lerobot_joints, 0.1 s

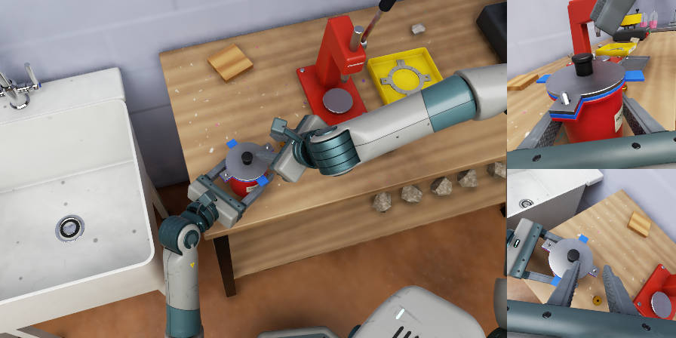R joints 107 17 -102 123 -118 66 63, 562 81 167, 50 34 -79, 74 -64 20, 42. L joints 3 9 2 129 -127 67 -31, 577 116 43, 69 -67 -26, -70 -72 0, 89. Torso joints 698. Base. Camera 76 168 1055, 44 -5 -90, -9 -100 1
{"right_j1.pos": 107.3, "right_j2.pos": 16.8, "right_j3.pos": -101.7, "right_j4.pos": 123.3, "right_j5.pos": -118.0, "right_j6.pos": 66.4, "right_j7.pos": 63.2, "right_grip.pos": 33, "left_j1.pos": 2.6, "left_j2.pos": 8.8, "left_j3.pos": 2.4, "left_j4.pos": 129.1, "left_j5.pos": -126.7, "left_j6.pos": 66.9, "left_j7.pos": -31.1, "left_grip.pos": 69, "t1.pos": 697.7, "forward.pos": 0.0, "left.pos": 0.0, "turn_left.pos": 0.0}

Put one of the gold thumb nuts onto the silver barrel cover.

{"right_j1.pos": 113.0, "right_j2.pos": 19.3, "right_j3.pos": -107.4, "right_j4.pos": 118.0, "right_j5.pos": -100.4, "right_j6.pos": 59.1, "right_j7.pos": 29.3, "right_grip.pos": 34, "left_j1.pos": 2.7, "left_j2.pos": 8.7, "left_j3.pos": 2.3, "left_j4.pos": 129.1, "left_j5.pos": -126.9, "left_j6.pos": 67.1, "left_j7.pos": -30.8, "left_grip.pos": 62, "t1.pos": 697.9, "forward.pos": 0.0, "left.pos": 0.1, "turn_left.pos": 0.0}
